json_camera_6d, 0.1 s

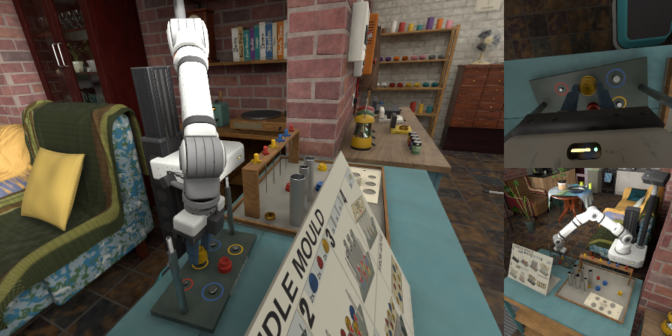R -112 179 533, -12 88 45, 41 -37 83, 34. Base. Camera 416, -5 -92 -39
{"arm": {"position": [-0.112, 0.179, 0.533], "rotation": [-0.904, -0.283, 0.321, 0.412, -0.372, 0.832], "gripper": 0.034}, "base": [0.000, 0.000, 0.000]}

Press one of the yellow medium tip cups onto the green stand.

{"arm": {"position": [-0.112, 0.187, 0.537], "rotation": [-0.904, -0.284, 0.321, 0.412, -0.372, 0.832], "gripper": 0.001}, "base": [0.000, 0.000, 0.000]}
